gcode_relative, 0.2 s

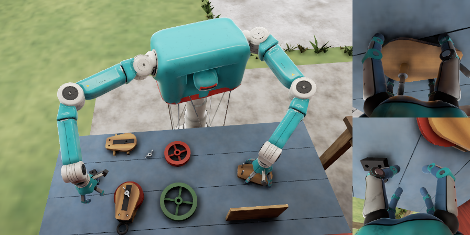R 416 -611 901, 0 1 -100, 83 -55 -1, 63, tips 0 -38 123, 38 0 123, 0 38 123, -38 0 123. L 524 126 833, 0 0 -100, 32 -95 0, 126, tips 0 73 123, 73 0 123, 0 -73 123, -73 0 123. Base. Camera 874 -321 1944, -57 13 -81, 27 96 -4

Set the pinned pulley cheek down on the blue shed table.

T2 G91 G1 X0.0 Y0.0 Z0.0 A0.0 B0.0 C0.0 S121.8
T2 M100 (thumb) 0.0 -2.5 0.0
T2 M100 (index) -2.5 0.0 0.0
T2 M100 (middle) 0.0 2.5 0.0
T2 M100 (ring) 2.5 0.0 0.0
